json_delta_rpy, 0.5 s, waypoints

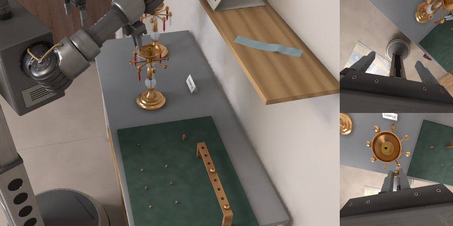R 528 -73 363, 17 -1 -99, -3 -100 1, 17. L 368 121 465, 0 0 -100, 0 -100 0, 110. Base. Camera -323 -1255 1312, 49 56 -68, 76 -65 1

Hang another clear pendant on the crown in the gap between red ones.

{"right": {"position": {"x": 3.8, "y": 57.5, "z": -19.0}, "rotation": {"roll": 0.4, "pitch": -0.3, "yaw": 2.0}, "grip": 0.00}, "left": {"position": {"x": 0.1, "y": -0.1, "z": -0.3}}}
